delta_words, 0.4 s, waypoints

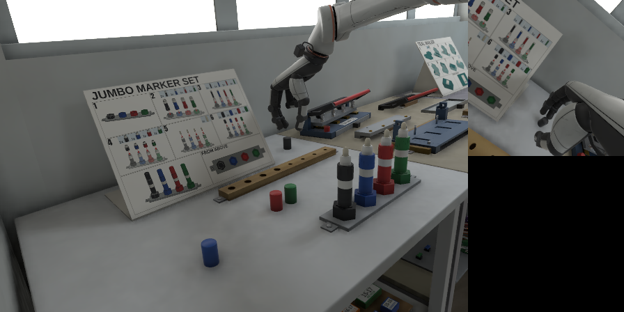R 146 225 921, 0 100 -2, -64 2 77, 41, tips 21 35 176, 34 98 178, 9 97 178, -14 57 94, -31 56 85. Base. Camera 1167, -3 32 95, 100 10 0

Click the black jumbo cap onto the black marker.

R left 4 down 20 away 43 tipaway 1 close 1t500500500i500500500r500500500l500500499 B500500500
